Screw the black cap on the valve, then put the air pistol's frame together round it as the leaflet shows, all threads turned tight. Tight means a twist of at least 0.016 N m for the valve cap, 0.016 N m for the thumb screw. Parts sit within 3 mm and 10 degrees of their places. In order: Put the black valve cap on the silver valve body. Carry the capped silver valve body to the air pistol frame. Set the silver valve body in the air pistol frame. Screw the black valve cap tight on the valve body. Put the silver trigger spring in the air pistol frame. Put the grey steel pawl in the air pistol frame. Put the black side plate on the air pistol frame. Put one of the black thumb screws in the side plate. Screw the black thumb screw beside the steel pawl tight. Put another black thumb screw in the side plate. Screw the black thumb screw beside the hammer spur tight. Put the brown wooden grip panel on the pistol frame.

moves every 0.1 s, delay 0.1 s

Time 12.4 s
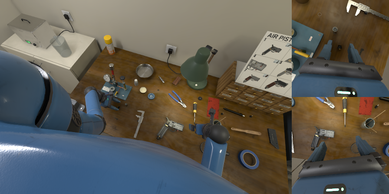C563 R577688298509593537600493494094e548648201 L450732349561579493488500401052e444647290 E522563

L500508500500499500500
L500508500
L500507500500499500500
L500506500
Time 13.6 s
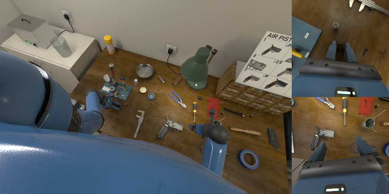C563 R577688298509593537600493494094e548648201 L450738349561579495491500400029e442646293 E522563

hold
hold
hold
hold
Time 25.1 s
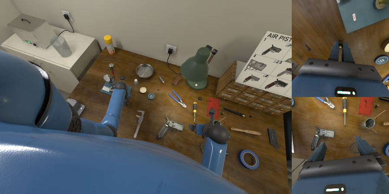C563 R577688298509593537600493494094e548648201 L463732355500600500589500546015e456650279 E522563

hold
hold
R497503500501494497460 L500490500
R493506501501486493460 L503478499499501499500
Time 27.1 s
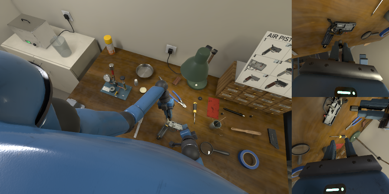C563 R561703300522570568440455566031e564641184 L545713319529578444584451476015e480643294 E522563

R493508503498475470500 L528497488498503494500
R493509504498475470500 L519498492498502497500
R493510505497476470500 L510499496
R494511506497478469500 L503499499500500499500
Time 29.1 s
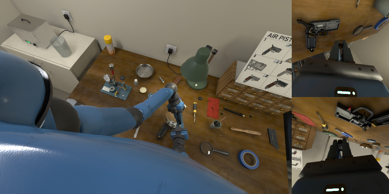C563 R558716312527553580409542503016e564647198 L557712314532574441579445474015e485640296 E522563

hold
L500500500500500500510
hold
hold
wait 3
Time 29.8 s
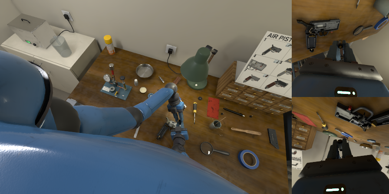C563 R558716312527553580409542503016e564647198 L557712314532574441579445474025e485640296 E522563

L500499500496490508500
L500499500488473522500
L500500499482461531500
L500500500481457534500
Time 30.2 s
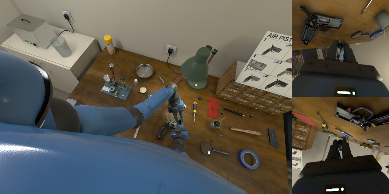C563 R558716312527553580409542503016e564647198 L557712314532574440594469512025e485640296 E522563

L500500500481457535500
L500500500481457535500
L500500500481457535500
L500499500481457535500
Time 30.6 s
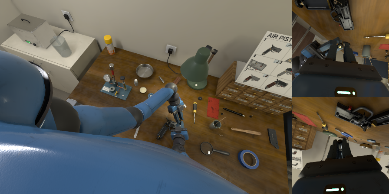C563 R558716312527553580409542503016e564647198 L557712314532574440566528570025e486640296 E522563

L500499500481457535500
L500500500481457535500
L500500500481456535500
L500500500481456535500
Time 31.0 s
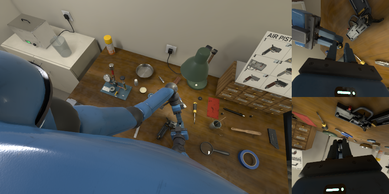C563 R558716312527553580409542503016e564647198 L557712314532574440488565575025e486640296 E522563

L499500499481457535500
L500499500481457534500
L500499500481457534500
L500500500481457535500
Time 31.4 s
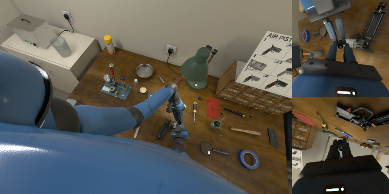C563 R558716312527553580409542503016e564647198 L557712314532574440419554523025e485640296 E522563

L500500500481457535500
L500500500481456535500
L500500500481456535500
L500499500481457535500
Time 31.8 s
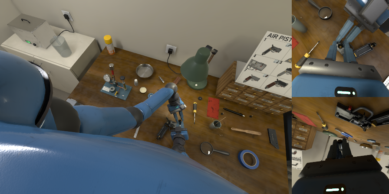C563 R558716312527553580409542503016e564647198 L557712314532574440411501454025e486640296 E522563

L500499500481457535500
L500500499481457534500
L500500499481457534500
L499500500481456535500
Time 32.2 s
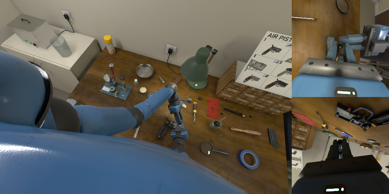C563 R558716312527553580409542503016e564647198 L557712314532573440470448420025e486640296 E522563

L500500500482457535500
L500500500481457535500
L500499500485466527500
L500499500493484513500
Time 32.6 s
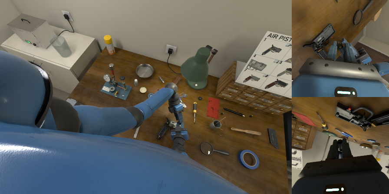C563 R558716312527553580409542503016e564647198 L557712314532574440546433442025e485640296 E522563

L500500500499497503488
L500500500500500500500
hold
hold
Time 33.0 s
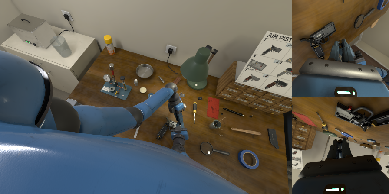C563 R558716312527553580409542503016e564647198 L557712314532574440549433444016e486640296 E522563

L500500500505510492496
L500500500512528478500
L500500500517539468500
L500499500519542466500
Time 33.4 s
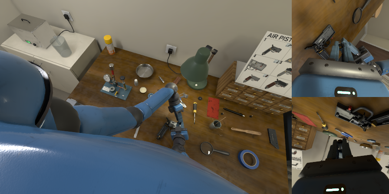C563 R558716312527553580409542503016e564647198 L557712314532574440506436424015e486640296 E522563

L500499500519543465500
R500500499 L500500499519544465500
L500500500519543465500
L500500500519543465500
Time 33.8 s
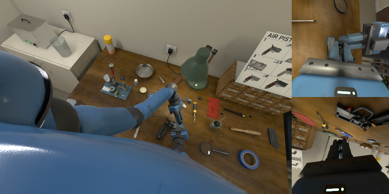C563 R558716312527553580409542503016e564647198 L557712314532574440430476433015e485640296 E522563

L500500500519544465500
L500500500519544465500
L500499500519543465500
L500499500519543465500
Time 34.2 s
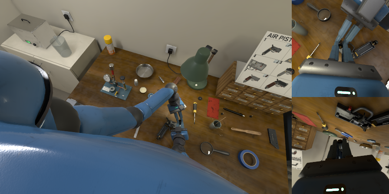C563 R558716312527553580409542503016e564647198 L557712314532574440407535493015e485640296 E522563

L500500500519543465500
L500500500519543465500
L500499500519543465500
L500499500519543465500
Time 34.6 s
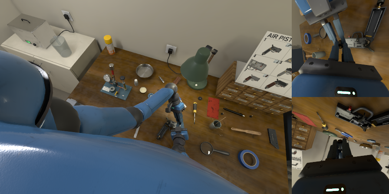C563 R558716312527553580409542503016e564647198 L557712314532574440454567558015e485640296 E522563

L500500500519543465500
L500500500519543465500
L500499500519543466500
L500499500519543466500
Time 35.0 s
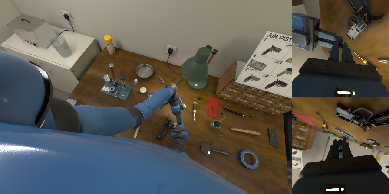C563 R558716312527553580409542503016e564647198 L557712314532574441536549580015e485640296 E522563

L500500500519543465500
L500500500519543465500
L500500500519544465500
L500499500519544465500
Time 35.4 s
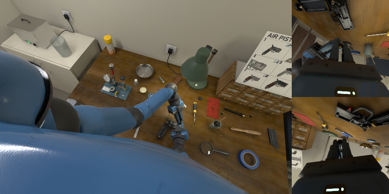C563 R558716312527553580409542503016e564647198 L557713314532574440591494540015e486640296 E522563

L500499500519543465500
L500500500519543465500
L500500500515533473500
L500499500507515487500
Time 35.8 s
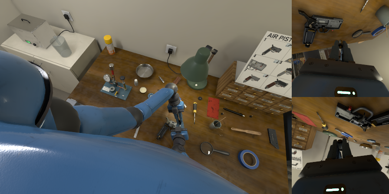C563 R558716312527553580409542503016e564647198 L557713314532574441584449482015e486640296 E522563

hold
hold
L500500500500500500510
L500500500500500500509
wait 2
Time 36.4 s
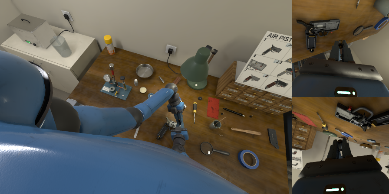C563 R558716312527553580409542503016e564647198 L557713314532574441579445474020e485640296 E522563

hold
hold
L500500500498497502500
L500500500492482515500
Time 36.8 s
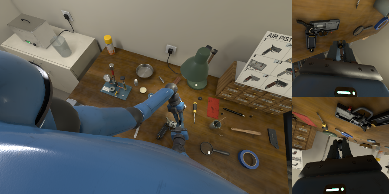C563 R558716312527553580409542503016e564647198 L557713314532574440580445476024e485640296 E522563

L500499500485465528500
L500499500482458533500
L499500500481457534500
L500500500481457535500
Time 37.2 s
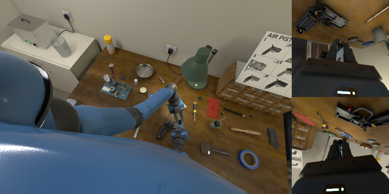C563 R558716312527553580409542503016e564647198 L557712314532574441592490538024e485640296 E522563

L500500500481457535500
L500500500481457535500
L500500500481457535500
L500499500481456535500
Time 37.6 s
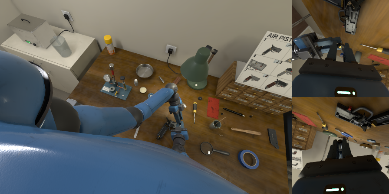C563 R558716312527553580409542503016e564647198 L557713314531574441540547579024e486640296 E522563

L500499499481456534500
L500500499481457534500
L500500500481457535500
L500499500481457535500
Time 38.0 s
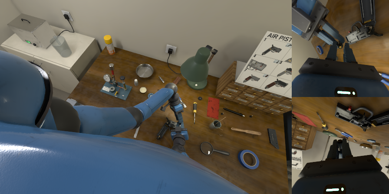C563 R558716312527553580409542503016e564647198 L557713314532574441467567566024e486640296 E522563

L500499500481457534500
L500500500481456534500
L500500500481456535500
L499500500481457535500
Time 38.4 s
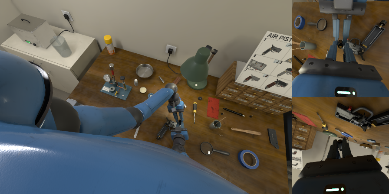C563 R558716312527553580409542503016e564647198 L557712314532574441407537496024e485640296 E522563

L500500500481457535500
L500500500481457535500
L500499500481456535500
L500499500481456534500
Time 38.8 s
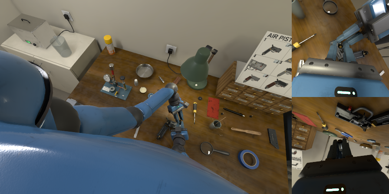C563 R558716312527553580409542503016e564647198 L557713314531574440421486441024e486640296 E522563

L500500500481457534500
L500500500481457535500
L500500500481457535500
L500500499481457535500
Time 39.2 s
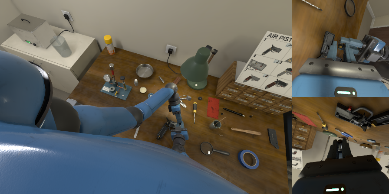C563 R558716312527553580409542503016e564647198 L557713314532574440502436423024e486640296 E522563

L500499500483460532500
L500499500490475520500
L500500500496491507489
hold
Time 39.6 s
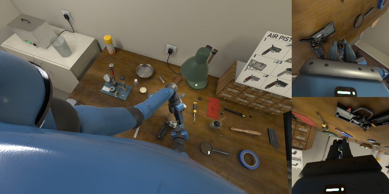C563 R558716312527553580409542503016e564647198 L557713314532574440549433444024e486640296 E522563

hold
hold
hold
hold
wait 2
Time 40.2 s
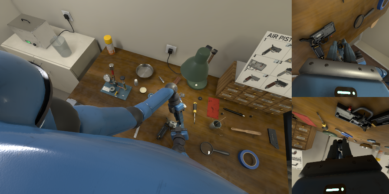C563 R558716312527553580409542503016e564647198 L557713314532574440549433444017e486640296 E522563

hold
L499500500500500500496
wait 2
L500500499502503498500
L500500499509519485500
